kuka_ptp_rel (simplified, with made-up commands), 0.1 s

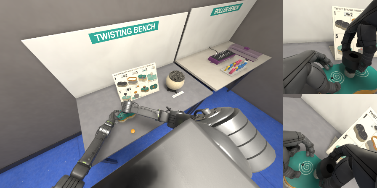R joints 18 21 -45 90 0 -65 54, 504 -119 104, -2 1 -100, 99 -11 -2, 45, tips 11 8 104, 20 66 105, 5 66 105, -8 34 49, -18 33 45. L joints 20 9 -53 62 5 -9 73, 501 -66 67, 9 -70 -70, -99 -3 -10, 41, tips 14 -13 105, 20 -67 105, 5 -66 105, -8 -34 56, -17 -33 50. Torso joints 927. Base. Head -31 52. Camera 113 -40 790, 53 -32 -79, -52 -85 0

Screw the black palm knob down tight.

R: PTP_REL {A1 -0.09, A2 -0.40, A3 0.49, A4 -0.17, A5 -0.08, A6 -0.24, A7 0.45}
R: GRIP(30.3)
L: PTP_REL {A1 -0.03, A2 -0.03, A3 0.04, A4 0.02, A5 -0.05, A6 -0.03, A7 -0.02}
L: GRIP(38.1)
